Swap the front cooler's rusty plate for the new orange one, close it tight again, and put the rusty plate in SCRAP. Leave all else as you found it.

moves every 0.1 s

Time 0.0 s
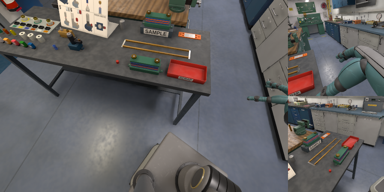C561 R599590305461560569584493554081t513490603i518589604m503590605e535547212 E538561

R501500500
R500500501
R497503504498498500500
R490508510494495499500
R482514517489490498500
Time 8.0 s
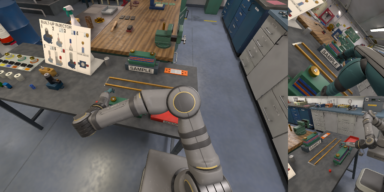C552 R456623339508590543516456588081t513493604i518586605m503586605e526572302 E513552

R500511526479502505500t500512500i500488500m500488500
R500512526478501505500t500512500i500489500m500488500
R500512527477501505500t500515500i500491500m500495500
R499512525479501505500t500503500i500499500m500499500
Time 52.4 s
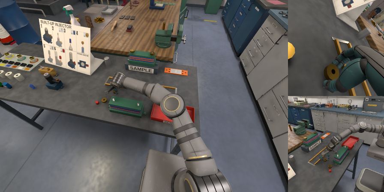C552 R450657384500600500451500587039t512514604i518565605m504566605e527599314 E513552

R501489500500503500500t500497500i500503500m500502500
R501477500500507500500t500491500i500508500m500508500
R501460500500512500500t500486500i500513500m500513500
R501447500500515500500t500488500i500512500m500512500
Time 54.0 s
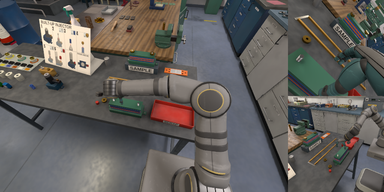C552 R472630351500600501521499598069t512499604i518580605m504580605e541565299 E513552

R504538495499502500500
R501528499
R501515500
R501507499
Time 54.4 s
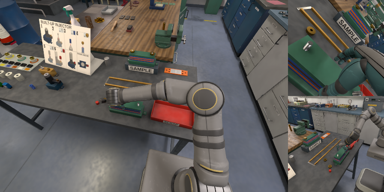C552 R473642349500600500523500597069t512499604i518580605m504580605e541568302 E513552

hold
R501500500
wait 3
Rt500506500i500495500m500494500
Rt500511500i500489500m500488500
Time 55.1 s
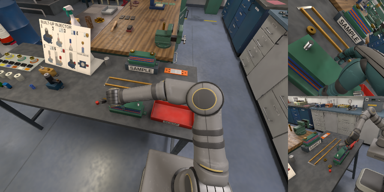C552 R473642349500600500523500597068t512499604i518580605m504580605e541568302 E513552

Rt500512500i500489500m500488500
Rt500502500i500499500m500499500
Rt501511500i499496500m500499500
R501499500t502522498i499489499m500495499
Rt502528496i499484499m500492499
Rm500491499
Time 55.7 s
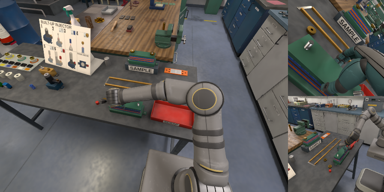C552 R473642349500600500523500597052t513507605i517572605m504573605e541568302 E513552

R501498501t502528495i500482498m500488499
R501495501m500488498
Rm500489498
R501495500
hold
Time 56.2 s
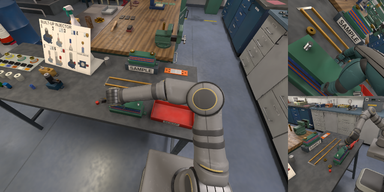C552 R473641349500600500523500597051t513507605i518571606m504571605e541568302 E513552

hold
hold
R501496500
R501493500
R502489500
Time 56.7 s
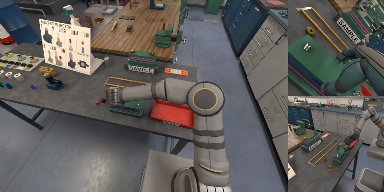C552 R473640349500600500523500597051t513507605i518571606m504571605e541567301 E513552

R502486500
R501484500
R501482500
R501483500
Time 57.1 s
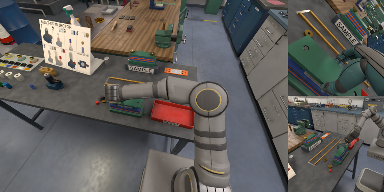C552 R473636349500600500523500597051t513507605i518571606m504571605e542566300 E513552

R501485500
R501489500
hold
hold
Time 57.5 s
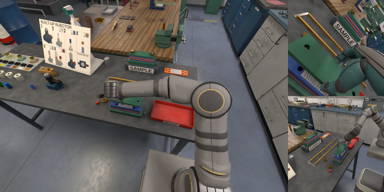C552 R473632349500600500523500597051t513507605i518571606m504571605e542564299 E513552

Rt501529494
hold
hold
hold
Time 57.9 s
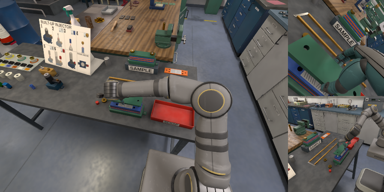C552 R473632349500600500523500597051t512508605i518571606m504572605e542564299 E513552

R501499500
hold
hold
hold
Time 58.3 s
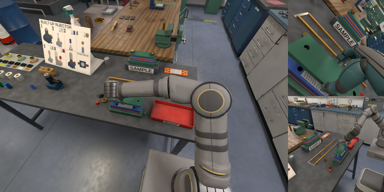C552 R473632350500600500523500597051t512508605i518571606m504572605e542564299 E513552

R504494506e504502502
R507490514
R513490528
R517493539
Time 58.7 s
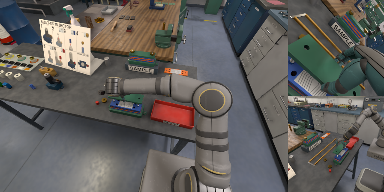C552 R475630354500600500523500597051t512508605i518571606m504572605e543565300 E513552

R521498549e507514512
R522503551e506518514
R518520539e504519515
R511537523e501519514
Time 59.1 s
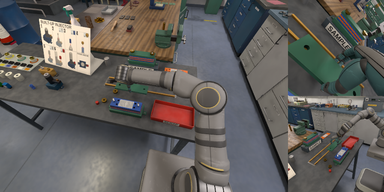C552 R481632370500600499523501597051t512508605i518571606m504572605e545571304 E513552

R505550509e498519513
R502553502e497520512
R501547499
R500537498
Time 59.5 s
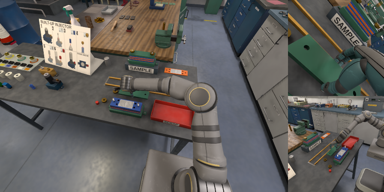C552 R483650373500600500523500597051t512508605i518571606m504572605e544578309 E513552

R500525499
R501516499
R501508499
hold
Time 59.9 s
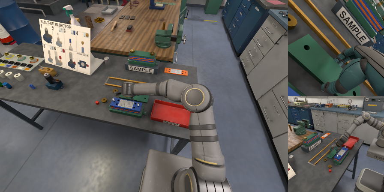C552 R482658373500600500523500597051t512508605i518571606m504572605e543581310 E513552

hold
R501499500t500521497i500487499m500492499
Rt500507500i500496500m500497500
Rt500499500i500501500m500501500
Rt500499500i500501500m500501500
Rt500499500i500502500m500502500
Rt500499500i500502500m500503500
Rt500494500i500506500m500506500
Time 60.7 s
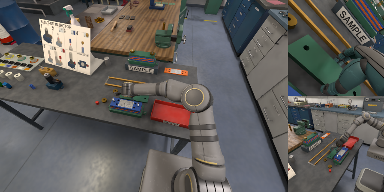C552 R482658373500600500523500597057t512504605i518574606m504574605e542581310 E513552

Rm500504500
Rt501497500i500502500m500502500
hold
hold
Rt500501500
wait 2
R501490500t500498500i500503500m500502500
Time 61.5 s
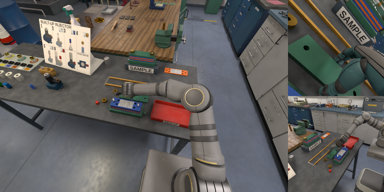C552 R482658373500600500523500597065t513500605i518578606m504578605e542581310 E513552

R501479500
R501463500
R501452500e506482490
R500443498e506481488
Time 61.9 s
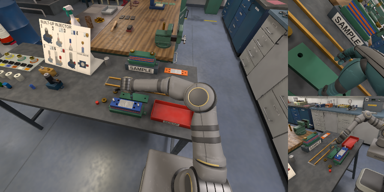C552 R482647373500600500523500597069t513498605i518580606m504580605e544576308 E513552

R499444494e505481487
R492461477e501481486
R485482460e498482486
R479500447e494484488
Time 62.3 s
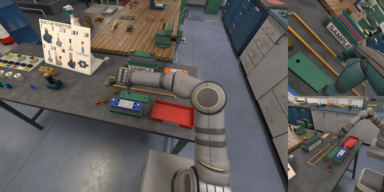C552 R480632366499600500523500597069t513498605i518580606m504580605e544569303 E513552

R479509446e492488491
R484520458
R491529474
R496529488
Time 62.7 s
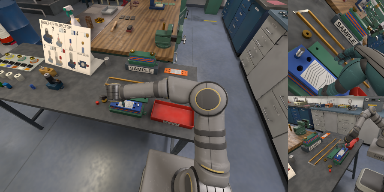C552 R473639351500600500523500597069t513498605i518580606m504580605e542567301 E513552

R499523495
R501513499
hold
hold
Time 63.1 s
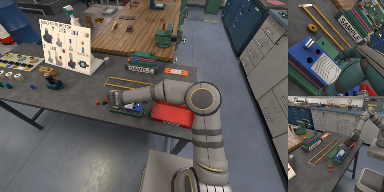C552 R473645349500600500523500597069t513498605i518580606m504580605e540569303 E513552

hold
hold
Rt500505500i500496500m500495500
Rt500511500i500490500m500489500
Rt500511500i500490500m500488500
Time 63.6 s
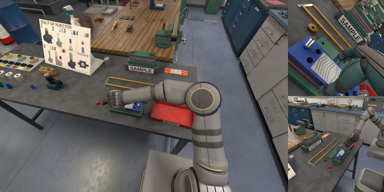C552 R473645350500600500523500597056t513505605i518574606m504573606e540569303 E513552

Rt500509500i500490500m500495500
Rt500503500i499500500m500499500
Rt501515499i499494500m500496499
Rt501525497i499487499m500492498
Rt501527496i500485499m500490498
R501498500t502528495i500483498m500488498
R501496500t502528495
R501495500
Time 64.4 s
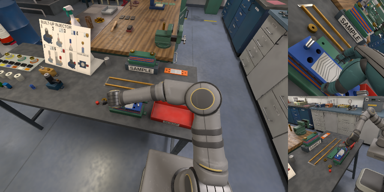C552 R473645349500600500523500597051t513507605i518571606m503572605e540569303 E513552

hold
R501497500
hold
hold
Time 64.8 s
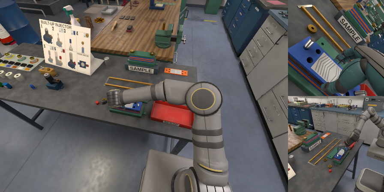C552 R473644349500600500523500597051t513507605i518571606m503572605e540568302 E513552

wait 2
R501497500
R501494500500500501500
R501489500
R502485499
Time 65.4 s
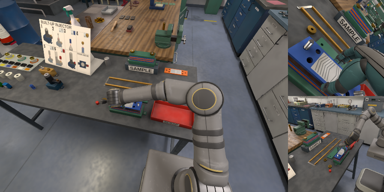C552 R473642349499600500523500597051t513507605i518571606m503572605e541568302 E513552

R502482500
R501482500e505496496
R501482500
R501484500
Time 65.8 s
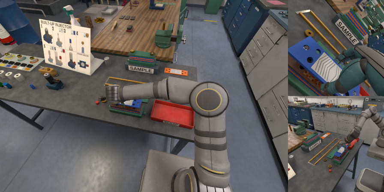C552 R473636349499600500522500597051t513507605i518571606m503571605e542566300 E513552

R501489500
R501494500
hold
hold
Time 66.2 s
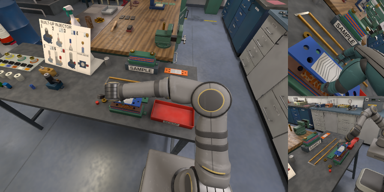C552 R473634349499600500523500597051t513507605i518571606m503572605e542565299 E513552

hold
R504496507
R508493517
R514496532
R519502544e508513512
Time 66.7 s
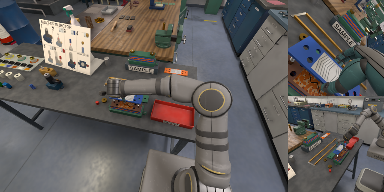C552 R475632355499600500523500597051t513507605i518571606m503571605e543566300 E513552

R522509552e508519516
R523517552e506522517
R516532536e502523516
R509546518
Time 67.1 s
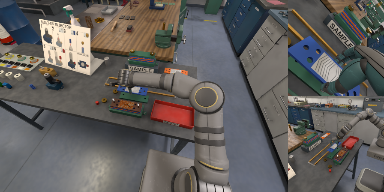C552 R481637370499600499523501597051t513507605i518571606m503572605e545573306 E513552

R503549505
R501542500
R500529499
R501519499
